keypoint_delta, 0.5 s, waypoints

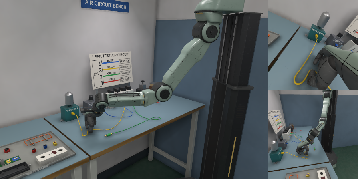R -263 593 1127, -12 99 -6, -43 0 90, 12, tips 22 34 129, 23 79 131, 8 53 89, -14 49 80. Base. Camera 1413, 1 28 96, 100 -3 0

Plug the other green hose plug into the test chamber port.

R517469495503499496499499504t500500501i500500500m500500500r500500500 B500500500
